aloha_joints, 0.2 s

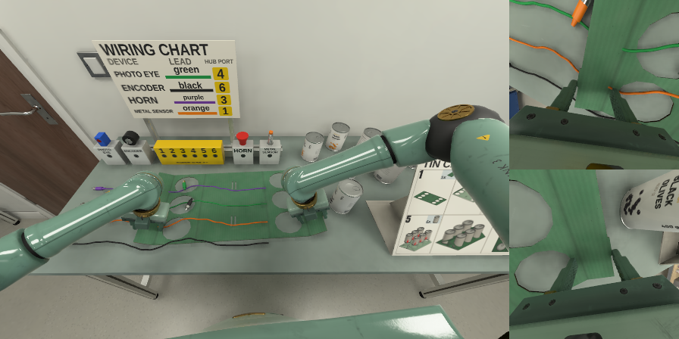R joints 91 27 -128 103 101 -91 -68, 388 -226 890, -2 -39 -92, -5 -92 39, 64. L joints 44 45 -64 103 86 -126 -86, 408 304 888, 2 34 -94, -2 -94 -34, 62. Torso joints 414. Base. Camera 117 -8 1449, 66 -6 -75, -10 -100 0
[0.772, 0.778, -1.115, 1.799, 1.507, -2.203, -1.502, 0.56, 1.580, 0.472, -2.226, 1.795, 1.756, -1.582, -1.183, 0.58, 0.414, 0.000, 0.000, 0.000]

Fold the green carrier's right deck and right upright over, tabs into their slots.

[0.815, 0.709, -1.206, 1.779, 1.544, -2.371, -1.335, 0.54, 1.556, 0.401, -2.220, 1.751, 1.814, -1.693, -1.116, 0.54, 0.413, 0.000, 0.000, 0.000]
